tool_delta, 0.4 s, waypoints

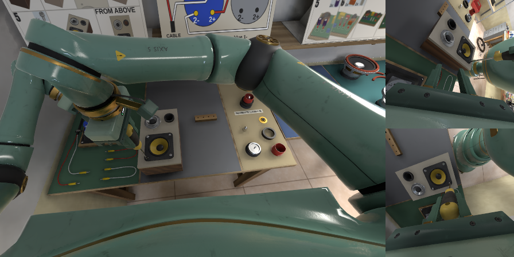R -155 322 165, 1 100 0, 4 0 -100, 31. L -299 411 295, 72 67 -19, 27 -52 -81, 40. Base. Head -5 59. Camera 597, 0 86 51, 100 0 0

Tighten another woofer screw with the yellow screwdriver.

R499501497500500503469 L500500500500500500500 B500500500
